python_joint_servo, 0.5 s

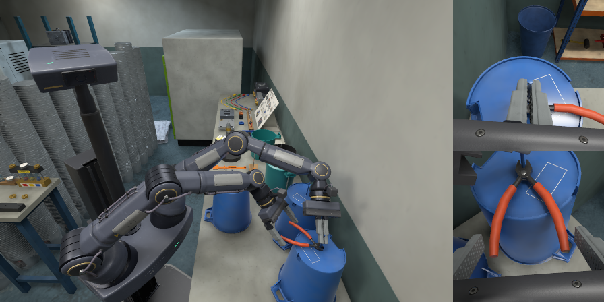R joints -54 69 -5 53 124 -58 80, 578 232 247, 71 -6 -70, -8 -100 1, 106. L joints 15 49 6 48 28 70 94, 689 224 286, 34 -71 -62, -90 -43 0, 3. Torso joints 588. Base. Camera 650 -318 908, -43 72 -54, 86 52 0
right.servo_j([-0.945, 1.204, -0.080, 0.929, 2.165, -1.006, 1.404])
right.gripper.move(0.106)
left.servo_j([0.260, 0.848, 0.108, 0.835, 0.488, 1.222, 1.637])
left.gripper.move(0.003)
torso.move(0.588)
base.move(0.000, 0.000, 0.000)

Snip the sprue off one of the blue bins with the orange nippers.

left.servo_j([0.257, 0.843, 0.107, 0.834, 0.487, 1.226, 1.642])
left.gripper.move(0.000)
